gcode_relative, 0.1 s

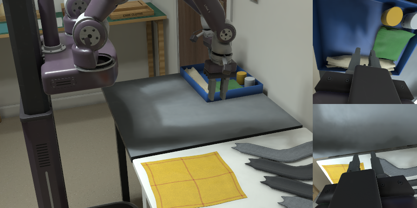R 446 -264 148, -8 5 -100, 100 0 -8, 30. L 611 162 95, 11 -7 -99, 2 -100 8, 24. Base. Camera -66 -1507 766, 21 88 -43, 96 -26 -5

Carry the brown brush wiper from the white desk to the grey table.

T1 G91 G1 X0.1 Y1.3 Z0.5
T2 G91 G1 X-1.4 Y-0.8 Z0.9 A0.2 B0.1 C-1.0 S24.2
